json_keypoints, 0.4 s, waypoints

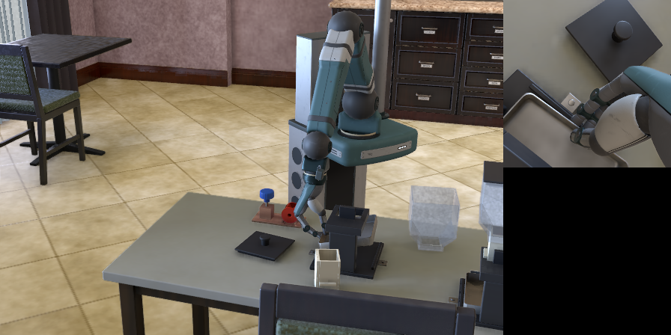R 379 -368 774, 51 32 -80, -55 -59 -59, 0, tips 15 39 124, 24 53 125, 7 54 125. Base. Camera 1693 -1330 1585, -81 46 -36, 50 87 -1
{"arm": {"points": [317.7, -405.9, 869.6, 384.7, -362.0, 779.7, 373.7, -373.8, 767.9], "thumb": [15.0, 38.6, 123.9], "index": [24.0, 53.3, 125.0], "middle": [6.7, 53.8, 124.9]}, "base": [0.0, 0.0, 0.000]}

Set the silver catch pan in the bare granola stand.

{"arm": {"points": [319.5, -406.6, 864.2, 389.3, -365.4, 775.0, 377.6, -376.9, 762.9], "thumb": [16.9, 49.6, 120.0], "index": [22.9, 49.2, 123.9], "middle": [5.7, 45.8, 120.9]}}
